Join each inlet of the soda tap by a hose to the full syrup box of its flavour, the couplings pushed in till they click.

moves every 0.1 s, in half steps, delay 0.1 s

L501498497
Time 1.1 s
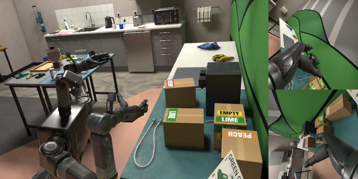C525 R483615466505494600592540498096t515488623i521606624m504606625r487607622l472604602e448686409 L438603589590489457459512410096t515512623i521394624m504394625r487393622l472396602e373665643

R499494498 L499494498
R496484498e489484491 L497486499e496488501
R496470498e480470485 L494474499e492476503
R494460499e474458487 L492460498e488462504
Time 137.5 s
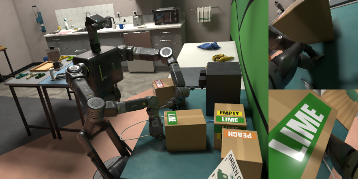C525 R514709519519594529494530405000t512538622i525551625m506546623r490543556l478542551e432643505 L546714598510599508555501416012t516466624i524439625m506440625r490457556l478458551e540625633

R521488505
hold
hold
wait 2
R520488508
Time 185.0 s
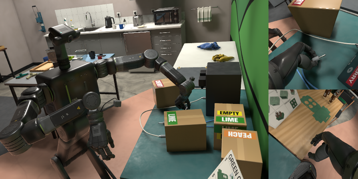C525 R457655436521594527492530405032t515523624i524571625m507570625r490540566l479539559e375620423 L561701583541591511571476434012t515468624i523442625m507440626r490457556l478458551e510618608

L522496500510536508500
L519498504510536508500
L516498509510536508500
L511498512510536508500e497504509
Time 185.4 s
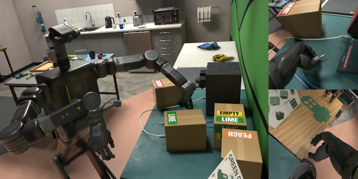C525 R457655435521594528492530405032t515523624i524571625m507570625r490540566l479539559e375620423 L566701583538592507553485416012t516468624i523442625m507441626r490457556l478458551e511619604

L509498516511538505500e495506521
L508498519511536505500e495504521
L509498520512536504500e497498514
L508498519513536505500t500476491i498511496m499513493e496500515
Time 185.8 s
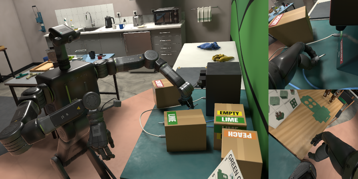C525 R457655436521594527492530405032t515523624i524571625m507570625r490540566l479539559e375620423 L569702586535593505529494404012t516468624i523442625m507441626r490457556l478458551e510620607

L506498520515536507500e497508517
L506498520517534507500e496508515
L508500519520532508500e497506507
L510498518520532508500e499504503
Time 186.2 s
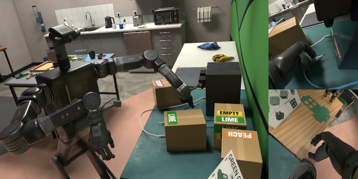C525 R457655435521594528492530405032t515523624i524571625m507570625r490540566l479539559e375620423 L571702591532595507504506400012t516468624i523442625m507441625r490457556l478458551e510620611

L510498518520530508500e497506507
L507498517519526506500e497510509
L506500513516522506500t498476491m498512494e498504504
L507502510513520505500
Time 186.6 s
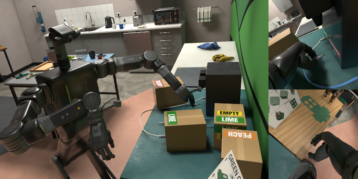C525 R457655435521594528492530405032t515523624i524571625m507570625r490540566l479539559e375620423 L573703595529595514483520404012t516468624i523442625m507441625r490457556l478458551e509621612

L511504505509514503500
L510510500506508501500
L506506498
hold
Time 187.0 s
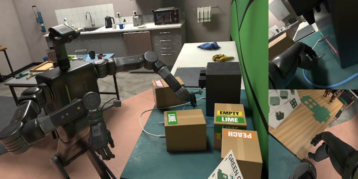C525 R457655435521594528492530405032t515523624i524571625m507570625r490540566l479539559e375620423 L576705596528594518474525407012t516468624i523441626m506441625r490457556l478458551e510623610

L497496499500500500500
hold
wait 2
L509496499500506500500
L519496496500510500500
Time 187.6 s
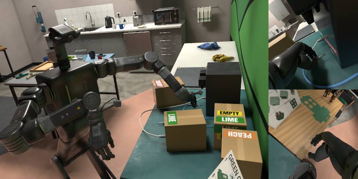C525 R457655435521594527492530405032t515523624i524571625m507570625r490540566l479539559e375620423 L576705596528594518474525407012t516468624i523441626m506441625r490457556l478458551e510623610

L520496498500510500500
L515496497498508501500t497476491
L508496497
hold
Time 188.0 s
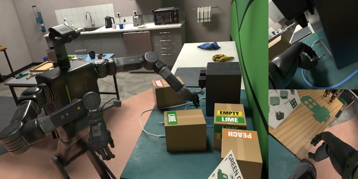C525 R457655435521594527492530405032t515523624i524571625m507570625r490540566l479539559e375620423 L580705595528595515467524409012t515468624i523442626m506441625r490457556l478458551e510623610

hold
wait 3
L502498499501500497500
L506498498
L508496497
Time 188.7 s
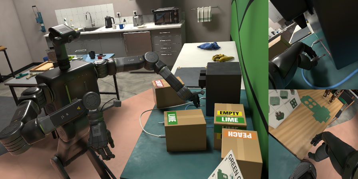C525 R457655436521594527492530405032t515523624i524571625m507570625r490540566l479539559e375620423 L581705595529595515468525409012t515468624i523442626m506441625r490457556l478458551e510623609

L507496495
L507496495
L508496497
L508496497
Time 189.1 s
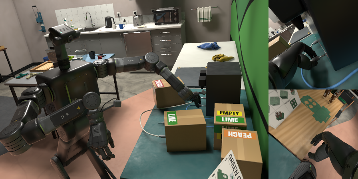C525 R457655435521594527492530405032t515523624i524571625m507570625r490540566l479539559e375620423 L583705594529594515468525409012t514468624i523442625m506441625r490457556l478458551e510624607

L507498495
hold
L499496498
hold
